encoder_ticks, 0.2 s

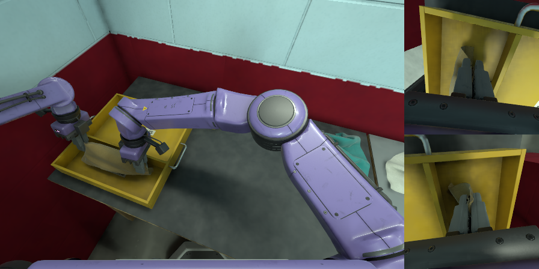R joints 99 -18 69 65 98 84 152, 386 195 85, -21 8 -97, -95 20 22, 8. L joints 117 64 46 93 -47 -100 -56, 470 414 83, -21 8 -97, 91 -34 -22, 8. Torso joints 731. Base. Head 0 54. Camera 123 0 637, 58 0 -81, 0 -100 0
3177,1845,2832,2786,3164,3006,3775,8,3375,2771,2574,3109,1508,910,1406,8,731,0,0,2048,2048,2668

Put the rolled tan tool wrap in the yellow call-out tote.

3156,1840,2830,2796,3162,2986,3796,6,3369,2788,2560,3126,1492,915,1407,4,731,0,0,2048,2046,2667
